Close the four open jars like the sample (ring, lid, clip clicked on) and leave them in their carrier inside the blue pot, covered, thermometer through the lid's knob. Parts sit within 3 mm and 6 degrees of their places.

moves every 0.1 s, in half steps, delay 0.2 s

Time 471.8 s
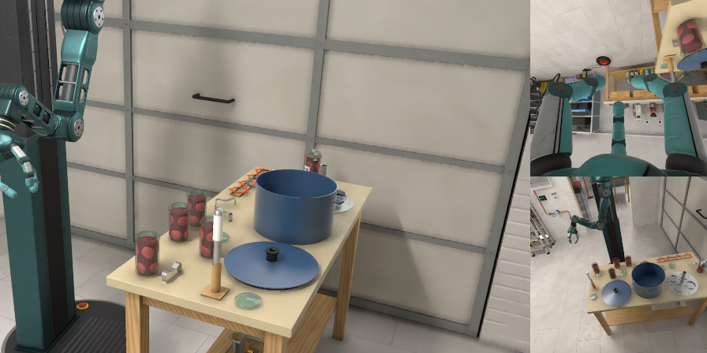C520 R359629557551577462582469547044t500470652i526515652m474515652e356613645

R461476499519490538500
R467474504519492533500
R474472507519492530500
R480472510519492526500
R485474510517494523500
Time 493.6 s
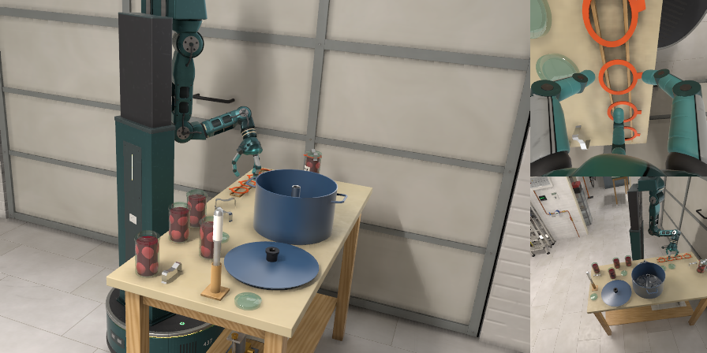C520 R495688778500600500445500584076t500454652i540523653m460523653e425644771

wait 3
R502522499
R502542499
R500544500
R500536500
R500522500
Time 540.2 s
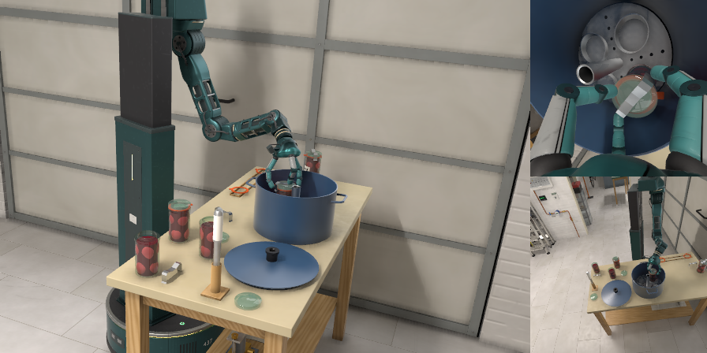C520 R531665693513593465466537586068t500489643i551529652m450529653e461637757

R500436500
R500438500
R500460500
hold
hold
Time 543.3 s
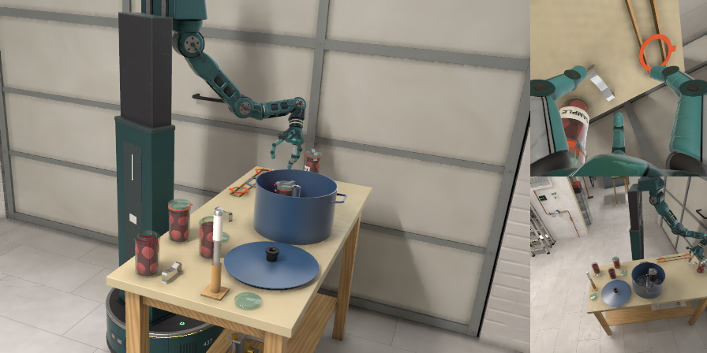C520 R534682811479598505476490596099t500442652i550529652m449529653e482622797

R502554499
R500558500
R500546500
R500526500
R500508500
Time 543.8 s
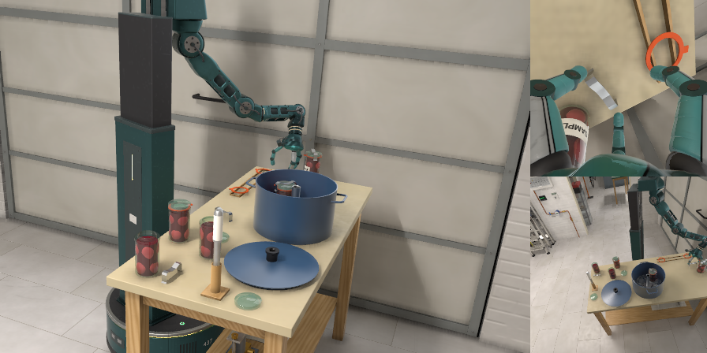C520 R535691811480598506477489597099t500442652i550529652m449529653e483621797

hold
hold
R500500500497498499500t500506500i495497500m505497500
Rt500512500i490494500m509495500
Rt500512500i490494500m510494500
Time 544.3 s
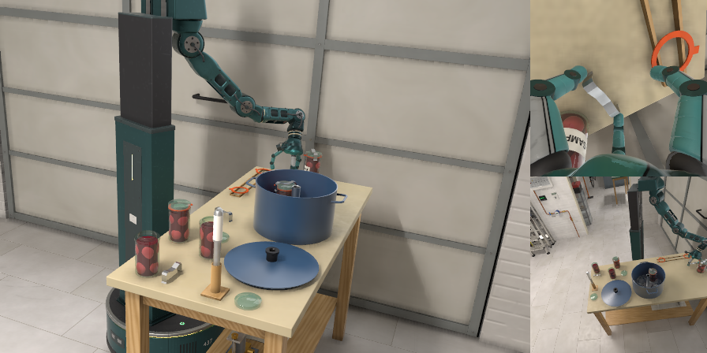C520 R535694811480598506476489597099t500442652i550529652m449529653e484620798

Rt500511500i490494500m510494500
Rt500505499i494496499m509495499
Rt500518496i479488494m526485494
Rt500531490i467481485m541476484
R500498500500496500500t500535489i467481484m544475482
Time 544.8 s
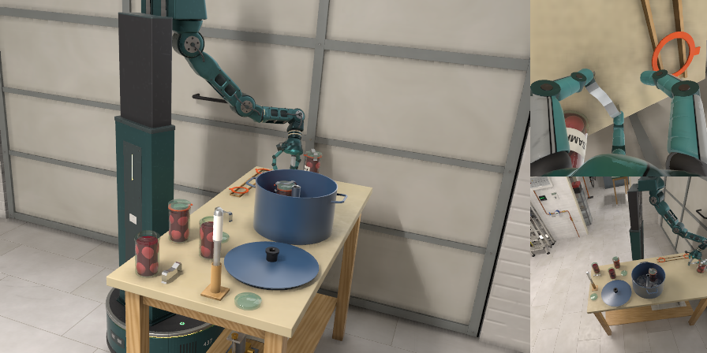C520 R535694811480598505476490597079t500451653i536521652m455526653e484620798

R500492500500484500500t500539487i477487488m548473479
R500484500500472500500t500538488i493496498m547473480
R498476501500458500500t500535489i503502505m544475482
R497472495500452500500t500532491i509505508m541477485
R482472469500466500500t500529493i510506507m537479488
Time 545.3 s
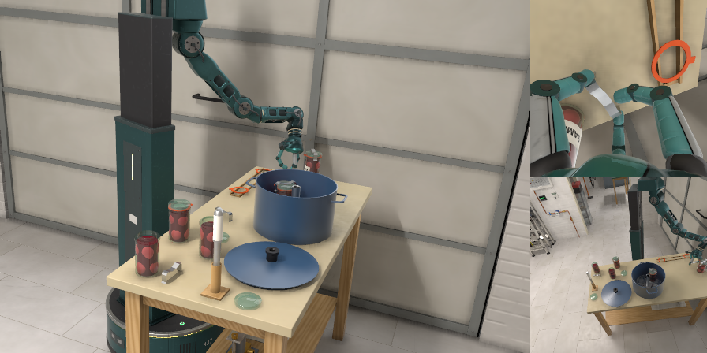C520 R535692811480598502461490592050t500453652i502501638m456526652e482622798

R467472440500484500500t500526494i508505504m535481490
R452476412500504500500t500525495m533482491
R441478395500518500500m533482491
R437478389500524500500t500527494i499499499m535481490
R438478388499526503500t500529493i497498498m537479488
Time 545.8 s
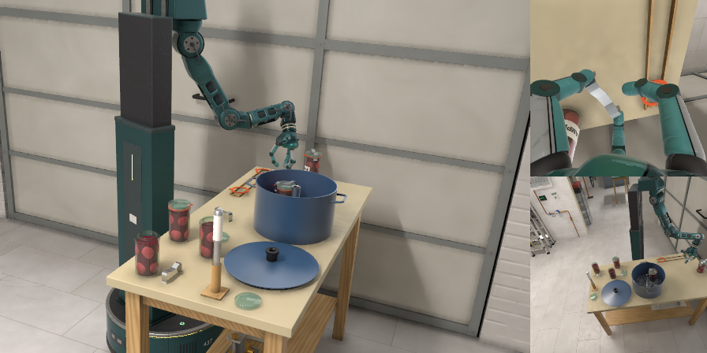C520 R526684796480598499446490583060t500452652i513508645m456526652e469633789

R438480388499526503500i496498498m538479488
R438480388498526501500m538479488
R438478388498526501500i499500500m537480488
R438478388498526501500
R436478387499526503500t500528493i502501501m536481489
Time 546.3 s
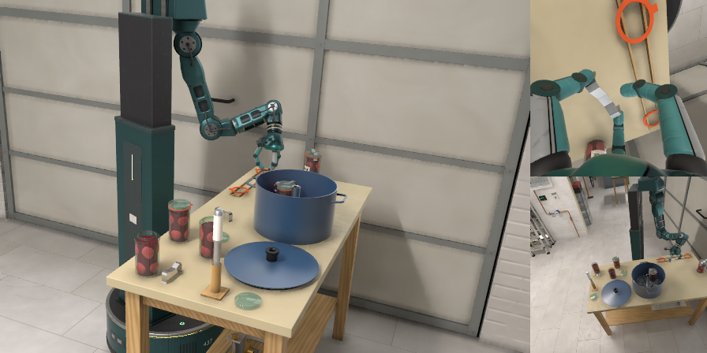C520 R510678766481598504466490594057t500452652i510506644m456526652e454641775

R437480389499524503500m535481489
R438480388498524501500t500527494i503501501m535481490
R440478387498526501500m535481490
R438478388498526501500t500527493i501500500m536481489
R438478388498524501500t500528493i499499499m537480489
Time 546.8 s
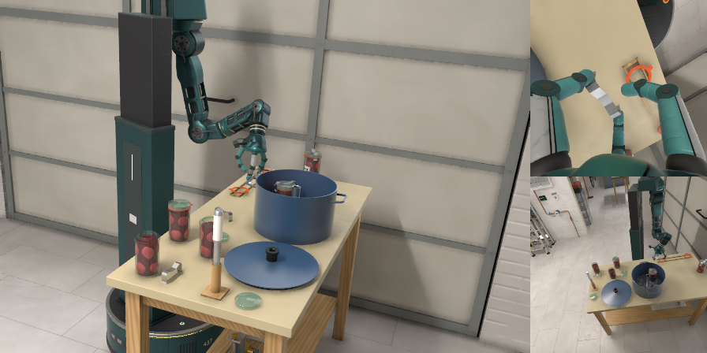C520 R492672735482598509489489599059t500452652i512507645m455526652e446643768

R438478388498526501500t500529493i498499499m537480488
R440478387498526501500m538480488
R439478385498524501500m538480488
R437478386498524501500m537480488
R438478388498526501500m537481488
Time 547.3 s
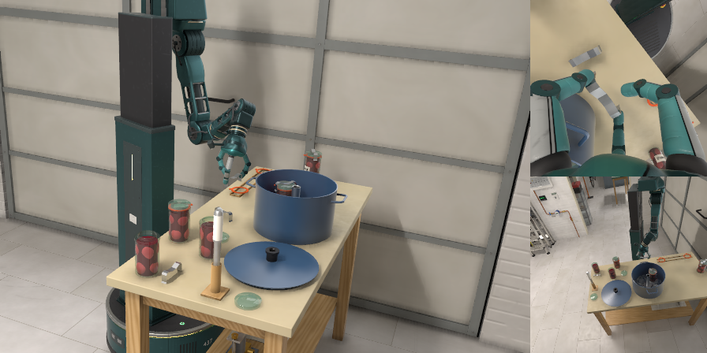C520 R476665704484598513512489599058t500452652i511506644m456526652e447641756

R438478388498526501500t500528493m537481489
R437478386498526501500i501500501m537481489
R439478385498524501500m537481489
R439482385498524501500m536481489
R439488389497526499500m536482489
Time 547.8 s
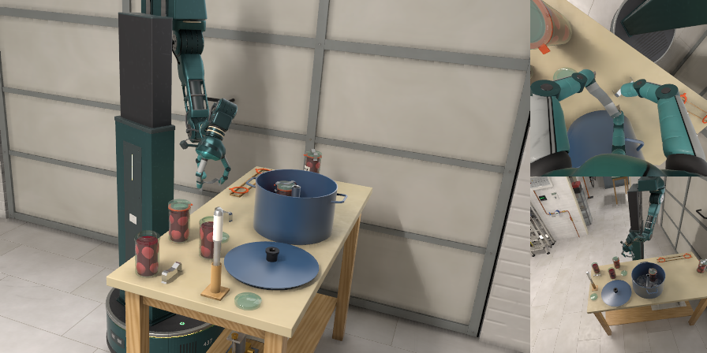C520 R459660674487598517535489593058t500452652i511506644m455526652e448634736

R448498407497532499500t500527493m536482489
R462506432497538499500i501500500m536482490
R479506463498546501500m536482490
R493502488497554502500m536482490
R499498498498558501500m536482489
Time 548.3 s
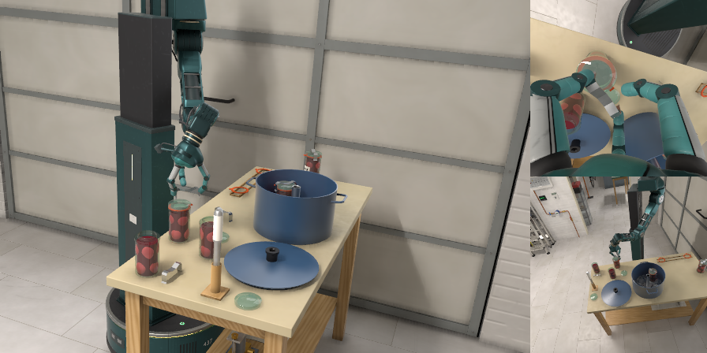C520 R446659650492598520561489579059t500452652i512507645m455526652e445620715

R500498500498558501500t500528493i499500499m537482489
R499500498500556500500m537482489
R497500499500554500500m538482489
R497498499500546500500m538481489
R500500500500534500500m538481488
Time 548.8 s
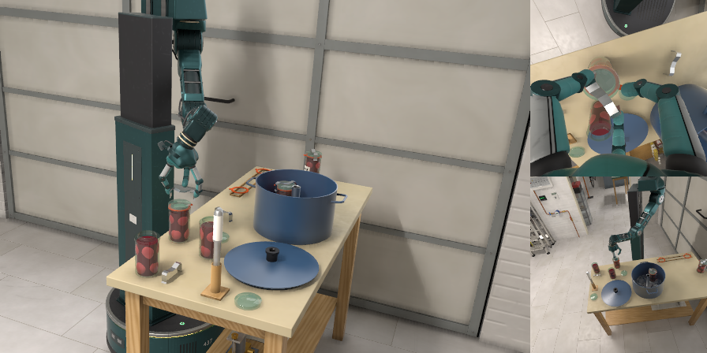C520 R445659649503598520593490536058t500452652i511507644m455526652e445613708

R501500502500518500500m538481488
Rm538482488
Rm538482488
R500500500500500500500m538482488
Rm538482488
R500502500m538482488
R498522501m538482488
R497542502m538482488
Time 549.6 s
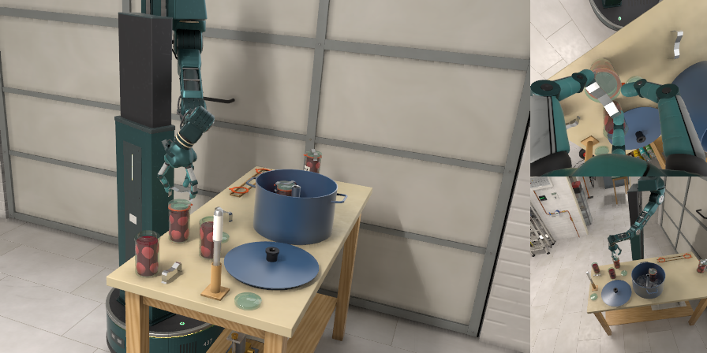C520 R445659649507598519598490516058t500452652i511507644m455526652e445609705

R497542502m538482488
R497532499m538482488
R500524500m538482488
R500522500m538482488
R500522500m538482488
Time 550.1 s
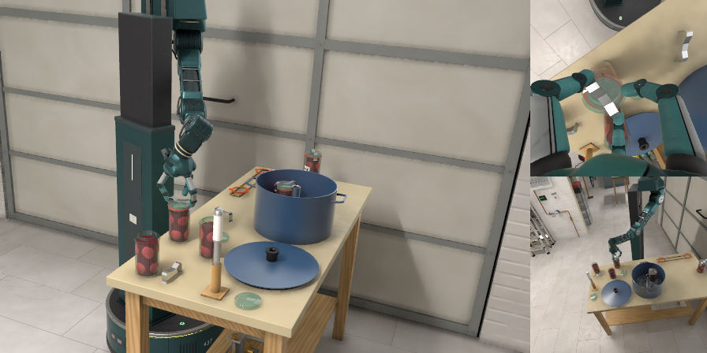C520 R445666650507598519598490516058t500452652i511507644m455526652e444610706

R499528503m538483489
R501528502
hold
hold
R499510503
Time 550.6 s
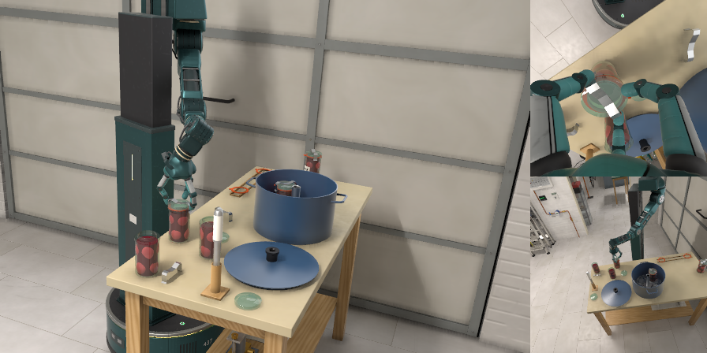C520 R445669649507598517598491516058t500453652i511507644m455526652e444610706

R499494503
R500474500506498498500
R500456500503494498500
R500444500499482498500
R499448503500468500500
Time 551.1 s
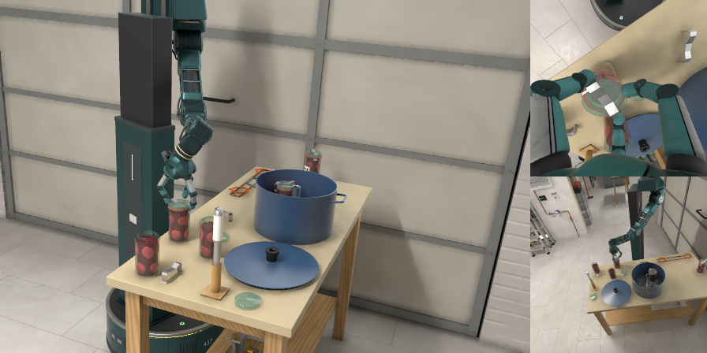C520 R445668650507598520598490516058t500453652i511507644m455526652e444611706

R501454502500460500500
R502464499498458501500
R501474497498464501500
R500480500500472500500
R499488503500484500500
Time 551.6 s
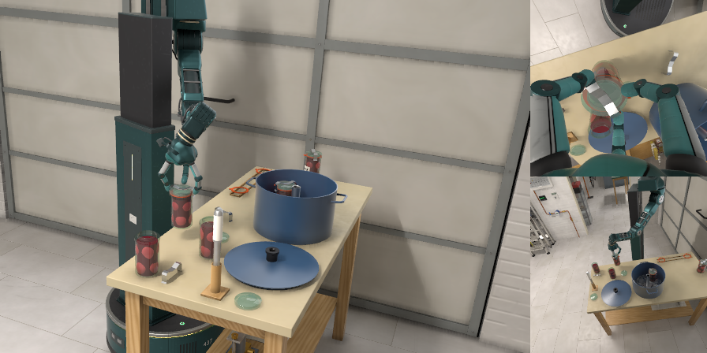C520 R445655650501598521589490544058t500453652i511507644m455526652e445613708

R498494501
hold
hold
hold
R498494501497500499500 B500500506
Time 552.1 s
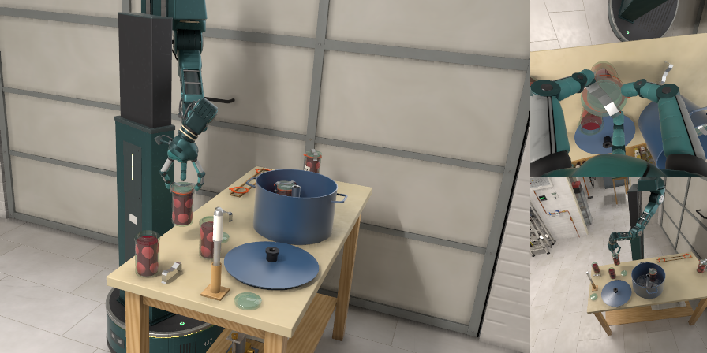C520 R445653650498598521582490556058t500453652i511507644m455526652e445614709

R499494503 B500500519
R501496502 B500500535
R504496502 B500500550
B500500560
B500500566
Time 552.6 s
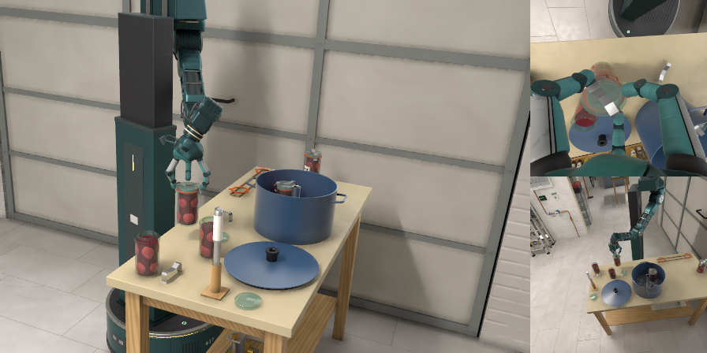C520 R450653651497598521579490560058t500453652i511507644m455526652e448614711

B500500567
B500500564
B500500557
B500500545
B500500530
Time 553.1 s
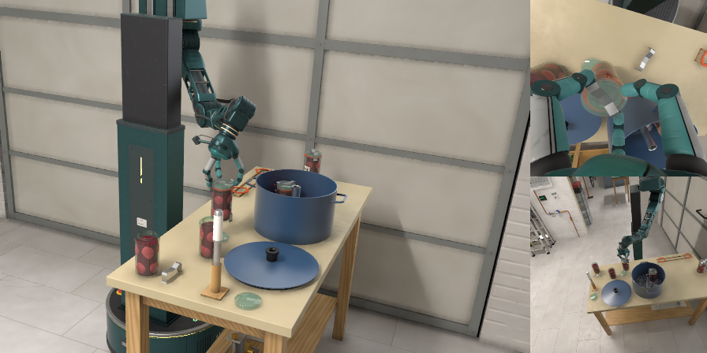C520 R476653663492598519562490578058t500453652i511507644m455526652e459614720

R499496498 B500500514
R496496498
hold
hold
hold
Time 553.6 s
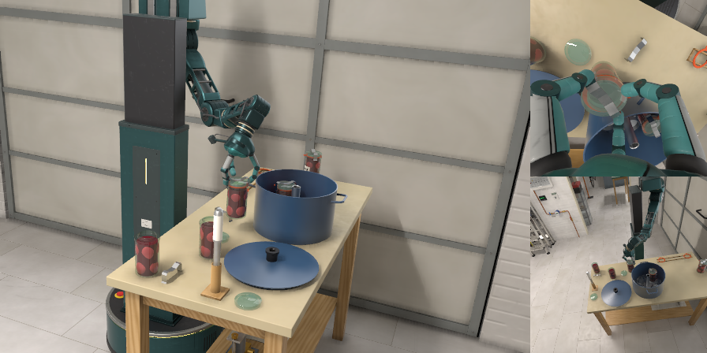C520 R485653670490598518554490584058t500453652i511507644m455526652e462614724

hold
R500470500
R503440498499498498500
R514418489499492498500
R524408482500486500500
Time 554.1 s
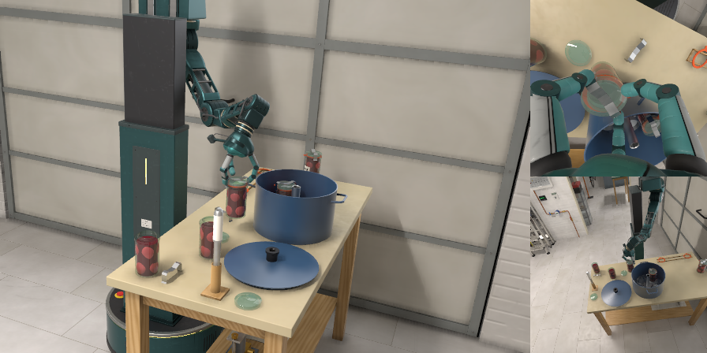C520 R484653669490598519554490583058t500453652i511507644m455526652e462614724

R531400478500484500500
R534398479500482500500
R539406480499478498500
R548418482497472499500
R559446496497462499500
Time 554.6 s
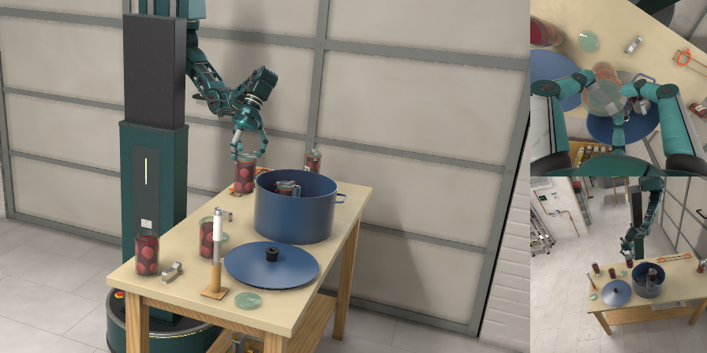C520 R491627664488598517544489589058t500453652i511507644m455526652e469599717

R570474513499454498500
R566502534499456498500
R555520546499462498500
R538550545499470498500
R524576537499480498500
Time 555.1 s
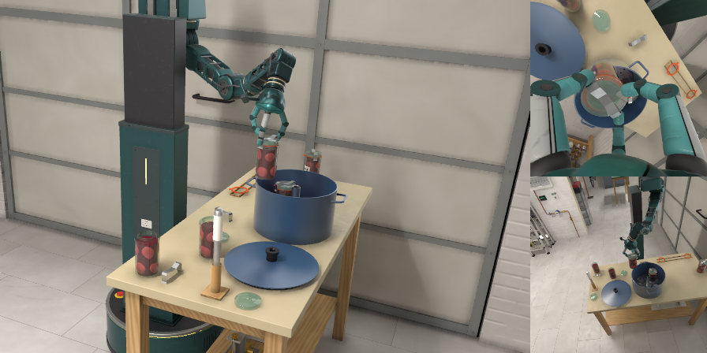C520 R507616665482598512509490599058t500453652i511507644m455526652e478589718

R513592527499486498500
R510596520499490498500
R506596510
R502594503
R498580501
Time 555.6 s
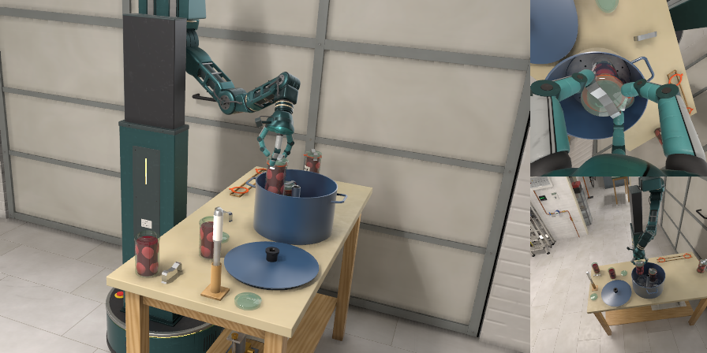C520 R514638674480598508490490599058t500453652i511507644m455526652e477604728

R498560501
R500528500
R500504500
hold
hold
